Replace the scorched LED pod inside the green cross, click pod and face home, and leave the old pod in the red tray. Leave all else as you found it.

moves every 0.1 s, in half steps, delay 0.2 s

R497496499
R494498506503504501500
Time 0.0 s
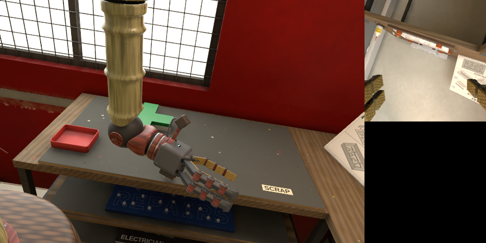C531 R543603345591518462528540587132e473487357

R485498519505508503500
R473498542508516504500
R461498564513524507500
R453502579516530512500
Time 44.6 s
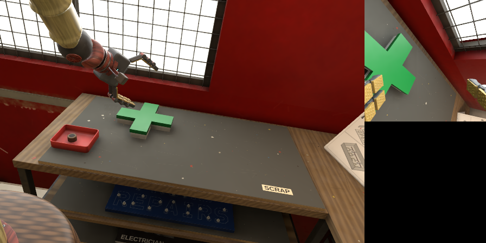C531 R482597447557559557551420532132e438482333

hold
hold
hold
hold
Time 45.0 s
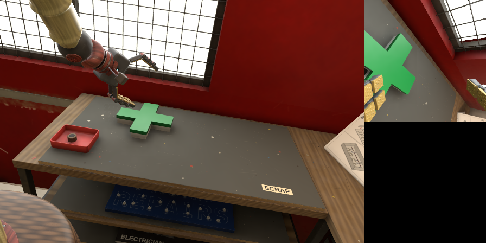C531 R482597447557559557551420532132e438482333

done
